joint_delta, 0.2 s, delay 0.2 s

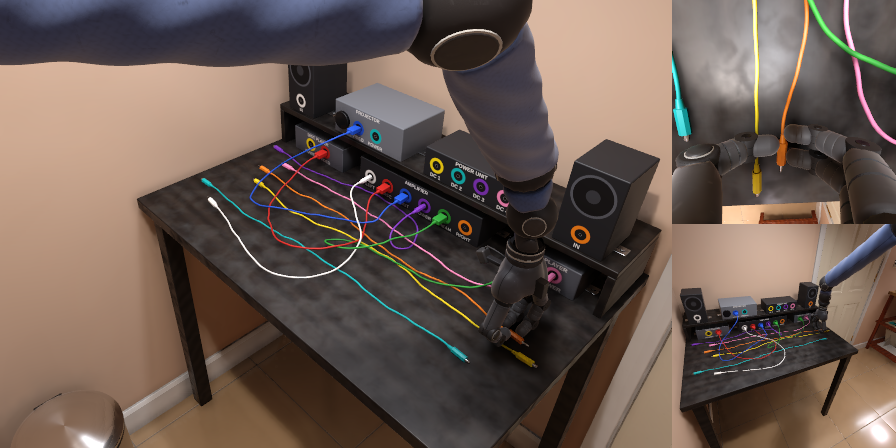R joints 51 96 -104 71 -41 15 132, 252 -1056 2, -3 -5 -100, 52 -85 3, 6, tips 0 -17 158, 15 9 160, -15 13 160. Torso joints 829. Base. Camera -411 -650 775, 80 -10 -60, -12 -99 1

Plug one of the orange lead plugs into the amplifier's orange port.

R500502503504496497499494t500525484i500482488m500478487 B500500500
